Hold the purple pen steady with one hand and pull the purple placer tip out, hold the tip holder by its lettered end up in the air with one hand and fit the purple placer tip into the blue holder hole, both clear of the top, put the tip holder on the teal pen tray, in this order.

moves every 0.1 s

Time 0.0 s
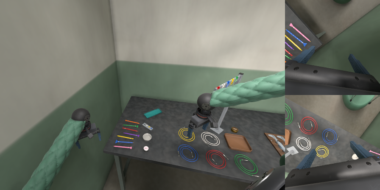C532 R574644382500600500411500454110e660515324 L415666381500600500411500454110e379657269

R500498498500500500460 L500499499500500500460
R497500500500499500460 L506500498503498498460e500500500
R491503502500498500460 L514501497508495496460e496502493
R482508506500497500460 L521503496512493494460e492503487
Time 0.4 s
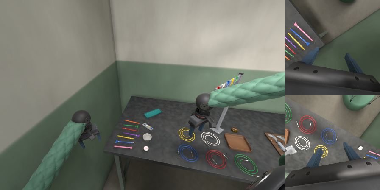C532 R572645383500600500412500452057e661518325 L420667381504600508414507450073e378658267

R472513510500495501464 L526503496514492493460e492505484
R469516512500494501500 L527503497513492493464e502510484
R471516511500494501500 L522503497511493493500e510514485
R473513510501494501500 L519501497509494494500
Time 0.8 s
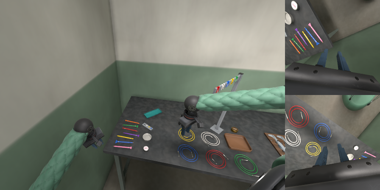C532 R559652388498600499417498444032e663547330 L430669380511596526421525443030e377662258

R473512509501495501500e494586505 L517501496509494495500
R469514510501494501500e485589508 L520501496510494494500
R465516513501493501500e477584512 L523502496510493493500
R461520515500492501500e468584515 L528502495512492492500
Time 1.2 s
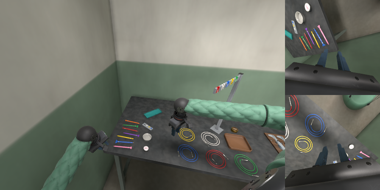C532 R545659394497600499423497437032e658581334 L440670379516590541431540440030e384669251

R457522517500491501500 L533502495513491492500e539526475
R452524518501490501500 L537503494514489491500e547528471
R449525519501490501500 L540502492514488489500
R448525519501490501500 L540501491514488489500
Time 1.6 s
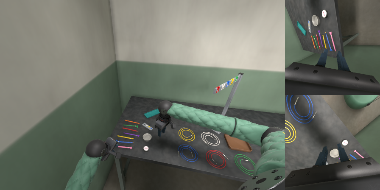C532 R524671403495600498433495426032e640611341 L456671376521577561448561440030e401680237

R449525519501490501500 L540501491513488489500
R449525519501489501500 L541501491512488489500
R448524519501489501500 L541502491513487489500
R449523520501489501500 L538501492513487489500
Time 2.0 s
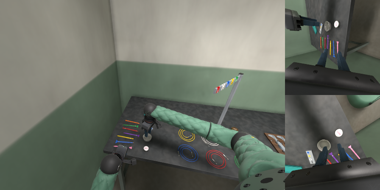C532 R502682412494600497446494416032e618628350 L474672373519561577471579445030e424688222

R451521525502488499500 L536501492513487489500e558507466
R454519530503487497500 L533501492514488490500
R454520533503487497500 L528502493513489491500
R457522532502488498500 L520501495510491492500
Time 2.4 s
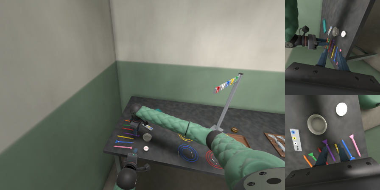C532 R481692425498600498463498407032e593636359 L487673371512543589492590458030e449690206

R461521529502489498500 L512500496506495495500
R467518524502491499500
R475513518502494499500
R487507510501497500500
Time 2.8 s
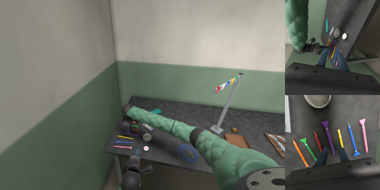C532 R468699434500600499474499403032e575637365 L489674370511540591495592461030e457689202

R495502505
R500500501501500500500
hold
L500499499
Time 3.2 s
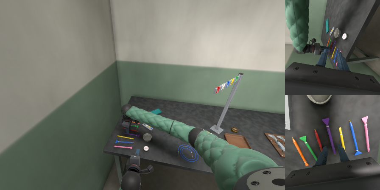C532 R468700435500600500475500403032e573637365 L489673370511540591495592461030e457689202

hold
hold
R499497498
L499498498
R500497498
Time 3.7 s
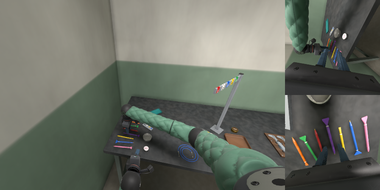C532 R468700435500600500475500403032e573637365 L489673370511540591495592461030e457689202

hold
hold
R500501499500499500500
R500505499 L500498499
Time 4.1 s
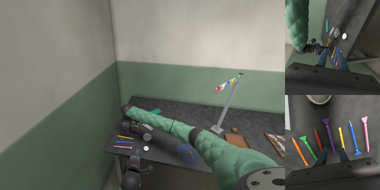C532 R468700435500600500475500403032e573637365 L489673370511540591495592461030e456689202

R500509499
R500511499
R501512500
R500512500
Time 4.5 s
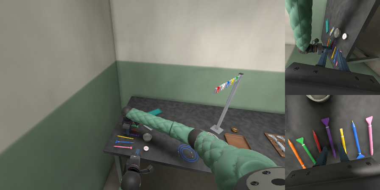C532 R468705435500600500475500403032e572639364 L489673370511540591495592461030e457689202

R500508499
R500505499
R500502499
hold
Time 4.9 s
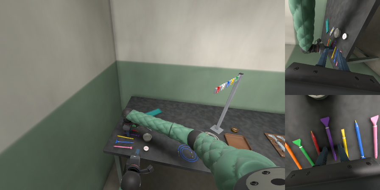C532 R468709436500600500476500403032e571640364 L489673370511540591495592461030e457689202

hold
R500498499500499500468
hold
hold
hold
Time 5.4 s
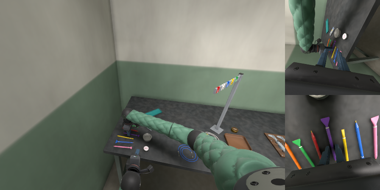C532 R468709436500600500476500403008e571640364 L489673370511540591495592461030e457689202

hold
hold
R500497499
R500492499
R500486498
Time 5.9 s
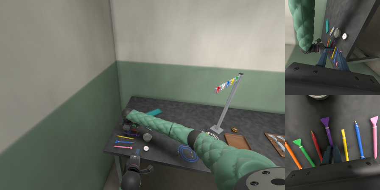C532 R468708436500600500476500403007e572639364 L489673370511540591495592461030e457689202

R501477493499500501500
R502472486496499501500 L500499499
R504474473490497501500 L501501505
R507478459485495502500e512498498 L501505514
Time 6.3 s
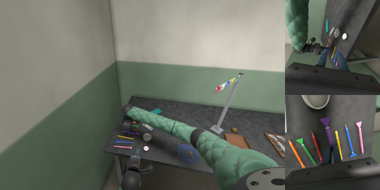C532 R469698430499600493478493403007e576638364 L489674371511540591495592461030e457689203

R509481452483494503500 L503510525e501500528
R509483453483494503500 L504514534501499500500e503499535
R507485459485495502500 L504516538e492499542
R505486466487496502500 L505516538e483498545
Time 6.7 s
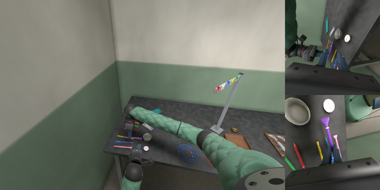C532 R473690411496595470487470405007e583638361 L491680385510539592496592462030e456689215

R504490475491497501500 L503514534e482497542
R502493485495499501500 L503510528e481496538
R501496492497500500500 L502508522e483495532
L502507517e486495527
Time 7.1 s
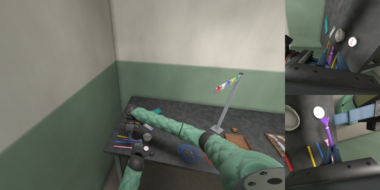C532 R474688403495592461490461408007e585639360 L493686398510539592496592462030e449687229

R500498498 L502506514e491496523
L501504512
L501501506
L500499501
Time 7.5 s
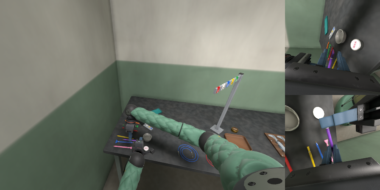C532 R474688403496592461490461409007e585639359 L494688404510539592496592461030e447686235

hold
hold
hold
hold
Le495498508
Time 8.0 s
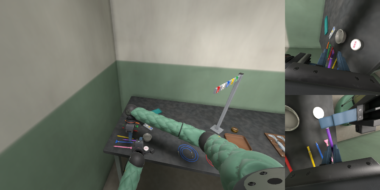C532 R474688403496592461490461409007e585639360 L493688404510539592496592461030e447686235

L501498499500500500470e491498509
Le493498508
hold
hold
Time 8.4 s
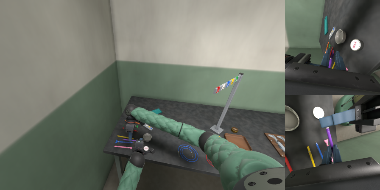C532 R474688403496592461490461409007e585639360 L494688404510539592496592461006e445686236

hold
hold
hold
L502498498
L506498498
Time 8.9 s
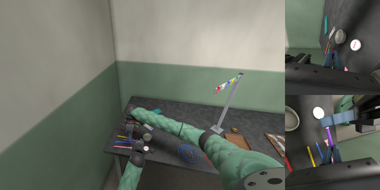C532 R474688403496592461490461409007e585639360 L494688404510539592496592461005e445686236

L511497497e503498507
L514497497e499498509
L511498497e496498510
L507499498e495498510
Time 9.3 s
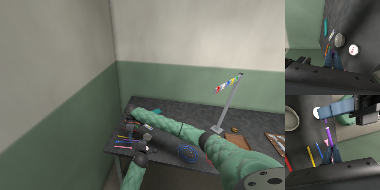C532 R474688403496592461490461409007e585639360 L499688403510539592496592461006e445686237

L503499498e496498508
hold
hold
L500498499
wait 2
